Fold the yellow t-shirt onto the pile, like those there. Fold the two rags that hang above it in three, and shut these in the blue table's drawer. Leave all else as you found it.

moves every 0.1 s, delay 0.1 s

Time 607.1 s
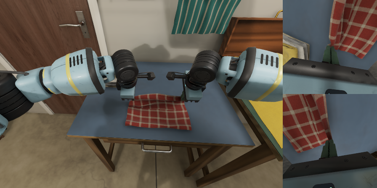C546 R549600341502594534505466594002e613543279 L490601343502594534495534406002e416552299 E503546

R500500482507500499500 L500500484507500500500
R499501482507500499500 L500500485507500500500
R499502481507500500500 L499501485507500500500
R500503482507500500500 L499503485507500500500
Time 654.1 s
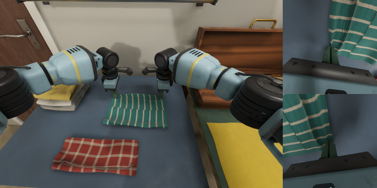C546 R527615359500600501505499600002e569552295 L469615359501600500495501400002e420550300 E503546

R502503499
hold
L498503499
R501504500
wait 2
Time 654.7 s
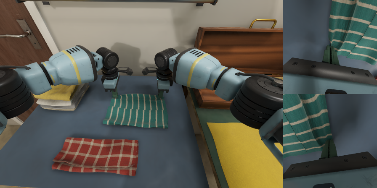C546 R527615358500600501505499600002e569552295 L469615359501600500495500400002e419550300 E503546

hold
R502501499500500500500 L498501499501500501500
R502497498502500500500 L498498499502500501500
R501492497504500500500 L498494498504500500500
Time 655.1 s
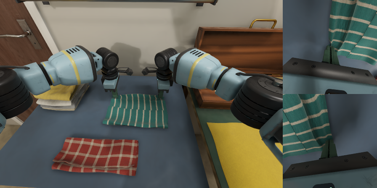C546 R527614358500600503505497600002e571552294 L468615358500600503495503400002e418550299 E503546

R501488496505500499500 L499489497505500500500
R502486495507500499500 L499487495507500500500
R501485493507500499500 L499486494507500500500
R501485491507500500500 L498487492507500500500
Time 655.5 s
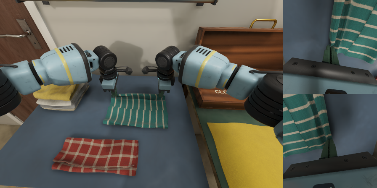C546 R527609356501599512505488599002e579549294 L468610357501599512495512401002e411547298 E503546

R501486489507500500500 L499488491507500500500
R501488487506500499500 L499489489506500500500
R501489486506500499500 L499490488506500500500
R501491485506500499500 L498491487506500500500
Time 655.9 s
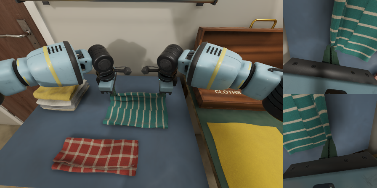C546 R526603350501598522505478598002e587546292 L468605352502598522495522403002e405544295 E503546

R500492485506500500500e514491496 L498493487506500500500
R500492484506500500500 L499494487506500500500e488492494
R501493483506500499500 L498494486506500500500e490493495
R501495483505501499500 L498494485506500500500
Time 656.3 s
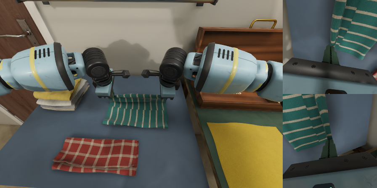C546 R526599343501595531504469595002e593542290 L468601346502595531495531405002e399542293 E503546

R500497483505501499500 L498497484505500501500
R500497483506500499500 L498497486506500501500
R501499483506500499500 L499500485506500500500
R500500483506500500500 L499501485506500500500
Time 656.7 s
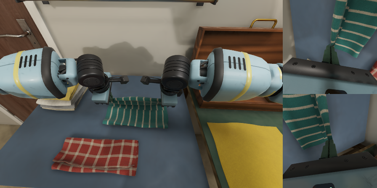C546 R526598335502592539505461592002e597542288 L468600339502592540495540408002e394542290 E503546

R500501482506500500500 L498501485506499500500
R501503483506500499500 L498502485506499500500
R501504484506500499500 L498503486506500500500
R500505484506500499500 L498505486506500501500
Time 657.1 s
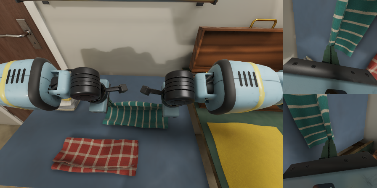C546 R525599327502587549504451587002e600543287 L467601332503587549495549413002e391543288 E503546

R500507484507500499500 L498506486507500501500
R501510485507501499500 L498508487507500500500
R501511487507501499500 L498510489507500500500
R501513489507500499500 L498512491507499500500e500507499
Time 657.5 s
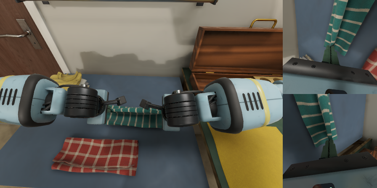C546 R525603321503582557504443582002e600546287 L467604327504582557495557418002e389546287 E503546

R500514492507500499500 L498512493508499501500
R501514494507500499500 L499512495507500501500
R501513495506500499500 L499512496506500500500
R501510497505501499500e496505502 L498510498505500500500
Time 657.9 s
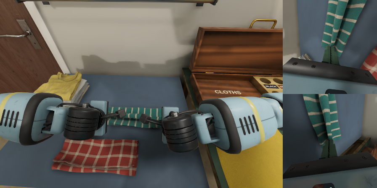C546 R525609318503575566504434575002e599551287 L467610324504575566496566425002e389551286 E503546

R501508499503501499500 L498507499503500501500
R501504500 L499504500502499501500
hold
hold
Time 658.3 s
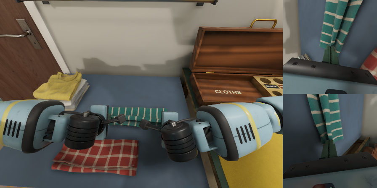C546 R525610318503574567504432574002e598552287 L467611324504573568496568427002e389552286 E503546

hold
R501500499499500500510 L498500499498500501510
R501498497497500500518 L498499496496500501517
R500496494495501500500 L499497494495500500500
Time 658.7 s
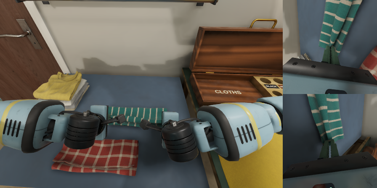C546 R525610317503575566504434575020e598551287 L466610323503575566495566425017e389552286 E503546

R499496491493501500503 L500496492493499500506
R499498490491500500500 L500497491490499501500
R499499491489500500500 L500498490488500501500
R500500491488500500500 L500499491488500500500
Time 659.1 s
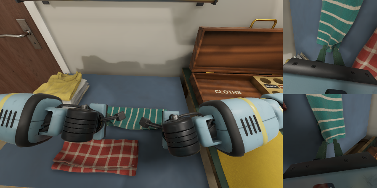C546 R525609313503583555504445583023e599550287 L466609319502584555495555416023e389549286 E503546

R499500491487500500500 L500500491488500500500
R499500492487500501500 L500501491487500501500e502492502
R500500492488500501500 L500501491487500501500e502492502
R500501490488500501500 L500501490488500500500
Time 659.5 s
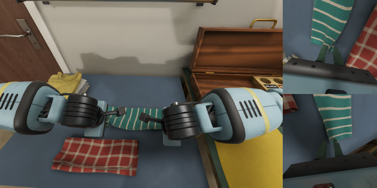C546 R525609309502593536505464593023e600549286 L466609314501593536495536407023e389546287 E503546

R499501489488500500500 L499501489488500500500
R499501487489500500500 L499501487489500501500
R500501485490501500503 L499501486490500501503
R500500488494501500500 L500500488494500500500
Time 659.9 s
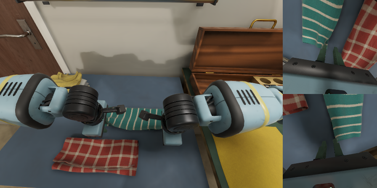C546 R525610303502598522505478597026e600549286 L466610309500598522495522403026e389546287 E503546

R500498492498500500500 L500498492
R500495494 L499494494499500500500
R500491496500500500505 L500491496500500500505
R500488496 L500488496500500500500
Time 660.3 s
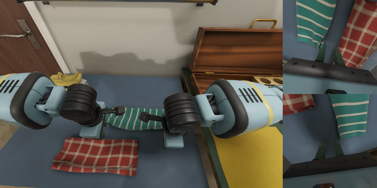C546 R524607300502598520505480598031e600548286 L466607306501598520495520402031e389545286 E503546

R499486497e499489501 L500486497
R499485498 L500485498
R500486498 L500485499
R501488499 L500488499
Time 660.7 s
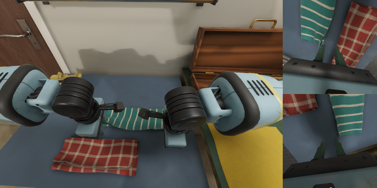C546 R524601299502598520505480598031e600544287 L465601305501598520495520402031e388542286 E503546

R500491500500500500503 L500492499500500500503
L500496500
hold
R500500500
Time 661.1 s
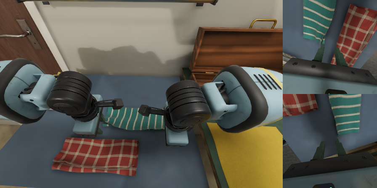C546 R524599299502598520505480598034e600543287 L465599305501598520495520402034e388541286 E503546

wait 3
B497501500
B488504500
L500499499 B476507500
R499499497500500500500 B465511500
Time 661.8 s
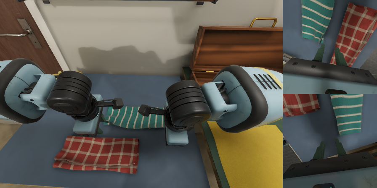C546 R524599299501598520505480598034e601543288 L465599305500598519495519402034e389541287 E503546

B455514500
B447516499
B443518499
R500499499 B441518500
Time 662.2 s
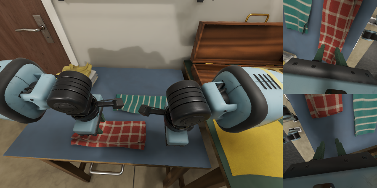C546 R524599299501598520505480598034e602543290 L465599305501598520495520402034e390541289 E503546

B442518500
B446517499
B453515499
B461512500
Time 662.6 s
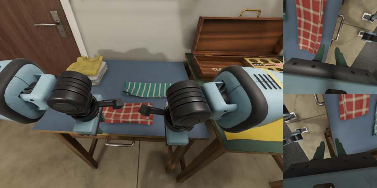C545 R524599300501598520505480598034e601543287 L466599306501598520495520402034e389541287 E503546

B471509500
B483505500
hold
hold
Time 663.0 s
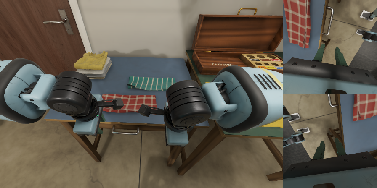C545 R524599300502598520505480598034e601543287 L466599306501598520495520402034e389541287 E503546

hold
hold
hold
hold
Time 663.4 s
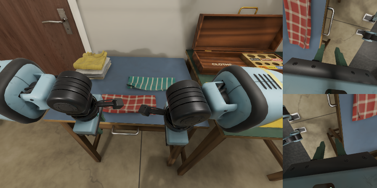C546 R524599299501598520505480598034e600543287 L466599305501598520495520402034e388541286 E503546

hold
E500501
E500511
E500530
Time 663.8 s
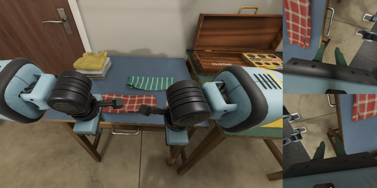C547 R524598300501598520505480598034e600542287 L466598306501598520495520402034e388540286 E503547

E500546
E500545
hold
hold
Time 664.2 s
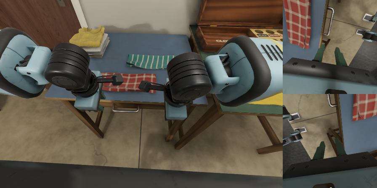C556 R524595302501598520505480598034e600539289 L466595308501598520495520402034e388537289 E503556

hold
hold
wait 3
L503502500
L508505501501500500500
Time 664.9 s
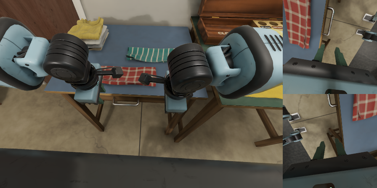C557 R524595302501598520505480598034e600539289 L466595308501598520495520402034e389537289 E503557

L512509501502500500500
L516512502503500500497
L518515503504500500500
L519517503504500500500
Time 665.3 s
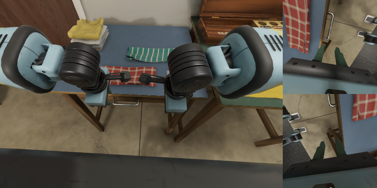C557 R524595302501598520505480598034e600539289 L474601309500597525495525403034e395540293 E503557

L518518503504500499500
L516519503504500499500
L513519503504500500500
L511519504504500500500
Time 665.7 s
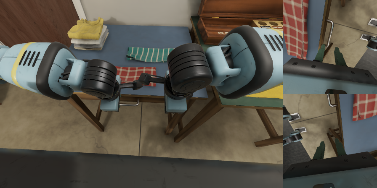C557 R524595302501598520505480598034e600539289 L480610311501595530495530405031e403546297 E503557

L508519504504500499500
L506519504503500499500e507509502
L503520505502500500500e505509501
L502520506e504510500
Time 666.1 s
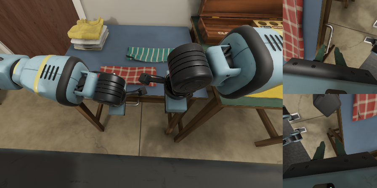C557 R524595302501598520505480598034e600539289 L483617312502594534495534406031e406551298 E503557

L501521507e502511499
L500522509e502510499
L500520510
L500517509
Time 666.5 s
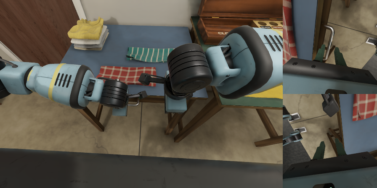C557 R524595302501598520505480598034e600539289 L483628317501594534495534406031e407555298 E503557

L500512507
L499508504
L500504502
hold
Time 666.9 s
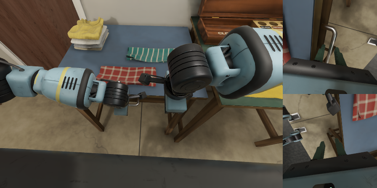C557 R524595302501598520505480598034e600539289 L483631318502594534495534406031e408557297 E503557

L500500500
hold
L500500500500500500469
L500500500
hold
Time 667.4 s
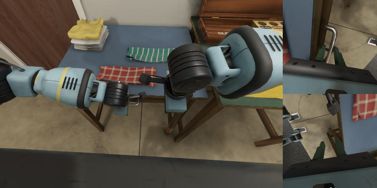C557 R524595302501598520505480598034e600539289 L483631318502594534495534406013e408557297 E503557

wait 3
L500500499
L500500496
L500500494
L500500491500500500500
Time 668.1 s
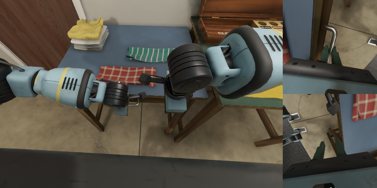C557 R524595302501598520505480598034e600539289 L483631318502594535495535406012e408558297 E503557

L499500489
L499500489
L500500490
L500500490
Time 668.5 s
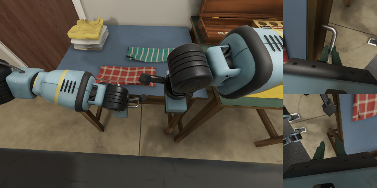C557 R524595302501598520505480598034e600539289 L483631316502594535495535406012e407558297 E503557

L500500491
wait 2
L500500495
hold
L500500490
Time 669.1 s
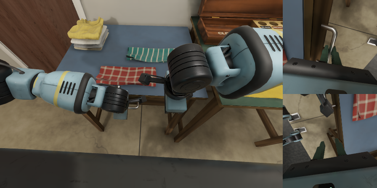C557 R524595302501598520505480598034e600539289 L483631314502594535495535407012e407558297 E503557

L499500482
L499500477
L499500476
L499500476
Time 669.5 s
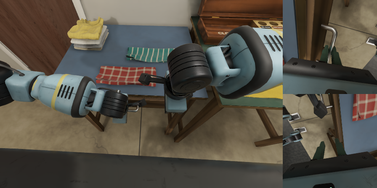C557 R524595302501598520505480598034e600539289 L482631309502594535496535407012e407560296 E503557

L499500475
L499500475
L499500476
L500500476
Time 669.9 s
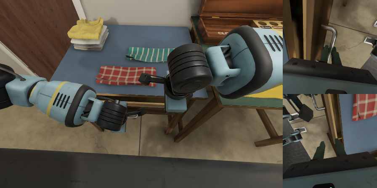C557 R524595302501598520505480598034e600539289 L482631299502593535496535407012e407562295 E503557

L500500475
L500500475
L500500475
L500499475
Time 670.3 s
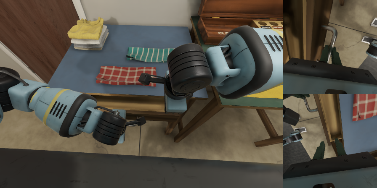C557 R524595302501598520505480598034e600539289 L481631291502593535496535407012e408565295 E503557

L500499475
L500499475
L500499476
L500499476
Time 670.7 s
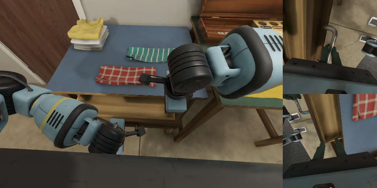C557 R524595302501598520505480598034e600539289 L481631283501594535496535407012e410569294 E503557

L500499475
L500499475
L501499475
L501499480
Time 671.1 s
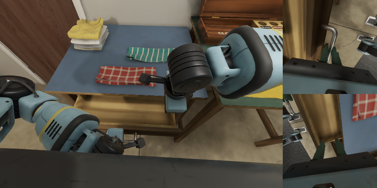C557 R524595302501598520505480598034e601539289 L480631274501594535496535407012e413573293 E503557

L501499488
hold
hold
hold
L502499492498500500500
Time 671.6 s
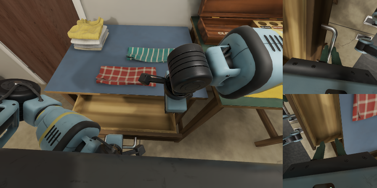C557 R524595302501598520505480598034e601539289 L480631272501594535496535406012e414574293 E503557

L501499489496501500500
L501499486493501500500
L501499483491501500500
L501499482491500499500
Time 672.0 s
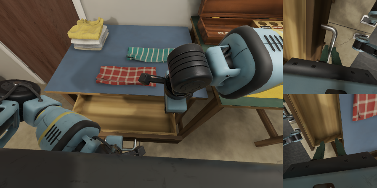C557 R524595302501598520505480598034e601539289 L480631267501596527495527404012e414575293 E503557

L501500482491500499500
L501500482491501499500
L501500481490501499500
L501500482490500500500
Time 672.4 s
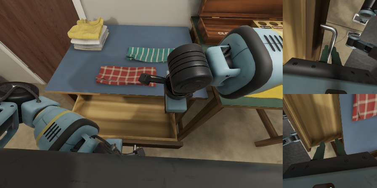C557 R524595302501598520505480598034e601539289 L480631263501599517495517402012e412576292 E503557

L501500482491501500500
L501500485492501500500
L502500487494501499500
L502500491496501499500
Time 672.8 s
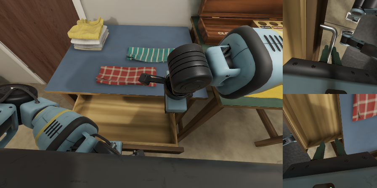C557 R524595302501598520505480598034e601539289 L480631258500600507495507400012e412577291 E503557

hold
hold
L500500500500500500500
hold
hold
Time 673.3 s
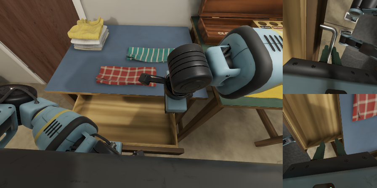C557 R524595302501598520505480598034e600539289 L479631258500600506495506400012e411577291 E503557

hold
L501500499500500500512
hold
L500500500
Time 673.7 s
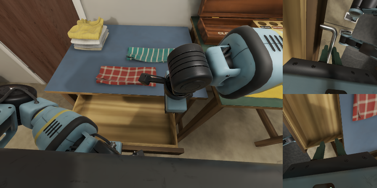C557 R524595302501598520505480598034e600539289 L480631258501600506495506400024e411577291 E503557

hold
hold
hold
L501497498498500502500
L503492497496500504500
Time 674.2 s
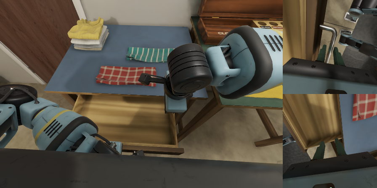C557 R524595302501598520505480598034e600539289 L480630257499600505495505400024e412577291 E503557

R500500501 L504487498496500507500
L503483500495500510500e523486514
L503478502493499511500e524474518
R500501500 L503474503492499510500e522467518
